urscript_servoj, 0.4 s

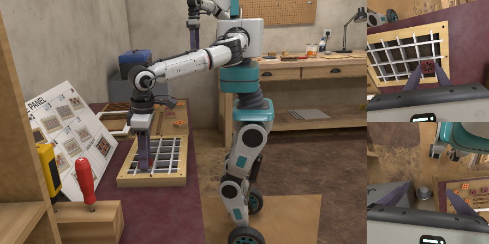R joints 135 54 -100 124 -54 98 -110, 310 -208 281, 0 0 -100, 0 100 0, 128. L joints 91 93 -101 53 102 -80 -30, 289 747 49, 8 -5 -100, -20 98 -7, 43. Torso joints 385. Base. Camera -19 1447 450, 23 -91 -35, -97 -23 -5
servoj([2.3543, 0.9412, -1.7448, 2.1576, -0.9340, 1.7067, -1.9212]) # right
rq_move(0) # right
servoj([1.5857, 1.6195, -1.7614, 0.9185, 1.7732, -1.4028, -0.5212]) # left
rq_move(168) # left
set_torso([0.385])
set_base([0.000, 0.000, 0.0000])

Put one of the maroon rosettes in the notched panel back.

servoj([1.5676, 1.5807, -1.7615, 0.9404, 1.6926, -1.4172, -0.4479]) # left
rq_move(188) # left
set_base([0.000, 0.000, 0.0003])
